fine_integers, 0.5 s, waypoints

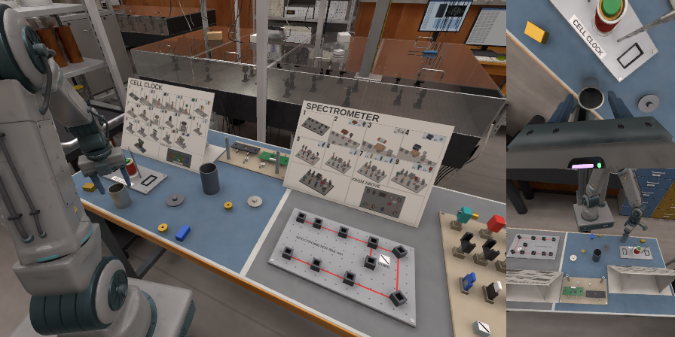R 395 208 79, 0 0 -100, 61 -79 0, 65. Base. Camera -78 -333 595, 77 16 -62, 19 -98 -1
39467,20769,7948,29755,10059,22,6468,0,0,0

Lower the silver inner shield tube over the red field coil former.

39417,20705,6591,29769,10045,-5,6468,-1,1,1
